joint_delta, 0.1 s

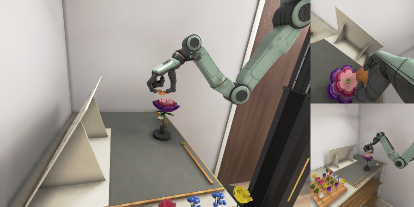R joints -12 20 115 6 -98 -8, 621 152 222, 1 0 -100, 93 37 0, 25, tips 22 26 129, 22 86 130, 8 53 84, -13 49 75. Torso joints 745. Base. Camera 577 836 391, 9 -95 -31, -99 -13 9

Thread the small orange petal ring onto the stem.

R484494506493498513497t500502499i500498500m500500500r500500500 B500500500
